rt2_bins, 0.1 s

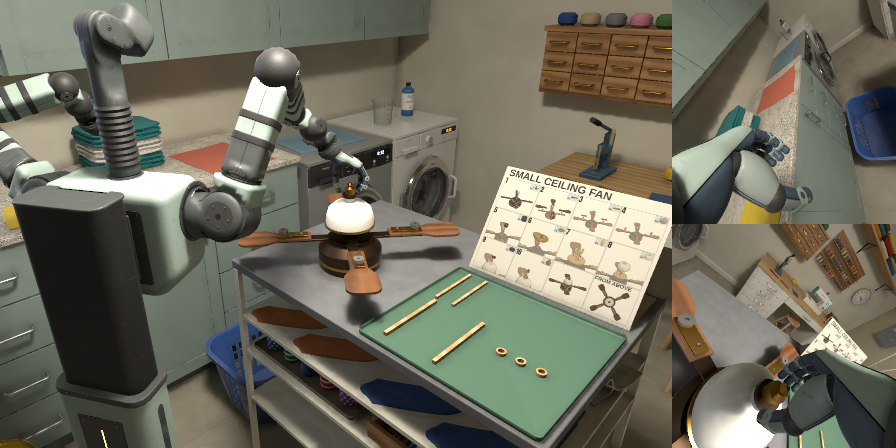R 472 -356 233, 0 0 -100, 53 -85 0, 43, tips 13 12 104, 17 67 105, 3 67 105, -11 68 102. L 424 331 283, 0 0 -100, -99 -17 0, 48, tips 13 -9 104, 17 -70 106, 4 -70 105, -10 -71 103. Base. Camera -764 -667 712, 87 25 -42, 27 -96 -1

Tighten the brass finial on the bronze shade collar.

0 128 128 127 128 129 151 117 128 128 128 128 128 128 128 128 128 128 128 128 128 128 128 128 128 128 103 128 128 128 128 128 128 128 128 128 128 128 128 128 128 128
